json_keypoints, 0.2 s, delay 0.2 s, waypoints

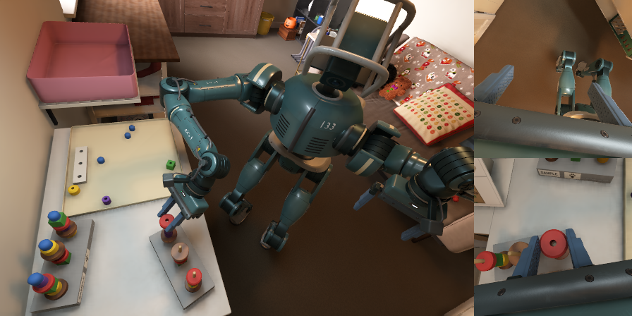R 584 -147 171, 61 -20 -77, -31 -95 0, 38. L 300 292 320, 0 0 -100, 0 -100 0, 110. Base. Camera 753 79 778, -60 -26 -76, -57 80 17
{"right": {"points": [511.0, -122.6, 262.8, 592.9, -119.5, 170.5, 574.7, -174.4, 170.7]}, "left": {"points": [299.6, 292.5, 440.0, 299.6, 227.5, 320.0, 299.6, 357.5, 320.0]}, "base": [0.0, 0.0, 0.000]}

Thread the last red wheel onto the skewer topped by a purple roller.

{"right": {"points": [510.7, -123.2, 242.7, 586.8, -137.4, 150.5, 580.7, -156.6, 150.6]}, "left": {"points": [299.6, 292.4, 439.6, 299.7, 227.4, 319.6, 299.6, 357.4, 319.6]}, "base": [-0.1, 0.1, 0.000]}
